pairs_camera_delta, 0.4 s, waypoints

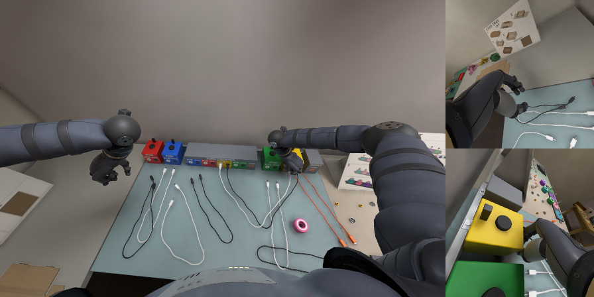R 330 106 740, 3 65 76, 91 29 -28, 4, tips 9 41 122, 25 58 127, 4 62 127, -11 42 56, -22 42 51. L -342 86 497, -1 60 80, 96 -22 18, 24, tips 15 -27 124, 23 -66 125, 6 -67 125, -10 -40 66, -21 -39 60. Base. Head -7 50. Camera 681, 0 -65 -76

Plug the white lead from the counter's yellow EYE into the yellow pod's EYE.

R: position x=+3 y=+5 z=-4 rotation rx=+1.1 ry=-6.5 rz=-6.5 grip=-4 thumb thumb_x=+8 thumb_y=+12 thumb_z=-4 index index_x=-3 index_y=-13 index_z=-5 middle middle_x=+1 middle_y=-15 middle_z=-6 ring ring_x=+0 ring_y=+0 ring_z=+0 little little_x=+1 little_y=+0 little_z=+0 | L: position x=+0 y=-2 z=+3 rotation rx=-0.2 ry=+0.5 rz=-0.6 grip=+1 thumb thumb_x=+0 thumb_y=+0 thumb_z=+0 index index_x=+0 index_y=+0 index_z=+0 middle middle_x=+0 middle_y=+0 middle_z=+0 ring ring_x=-1 ring_y=+0 ring_z=+0 little little_x=+0 little_y=+1 little_z=+0 | base forward=+0 left=+0 turn_left=+0.1
